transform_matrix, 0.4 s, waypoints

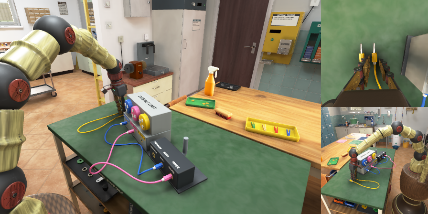R 599 432 31, 13 0 -99, -3 -100 -1, 28. Base. Camera 130 -455 531, 58 69 -43, 76 -64 1
matrix: 0.991 -0.028 0.133 0.599 -0.029 -1.000 0.003 0.432 0.133 -0.007 -0.991 0.031; gripper: 0.028
base: 0.000 0.000 0.000

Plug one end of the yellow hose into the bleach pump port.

matrix: 0.991 -0.027 0.134 0.599 -0.028 -1.000 0.005 0.433 0.134 -0.008 -0.991 0.020
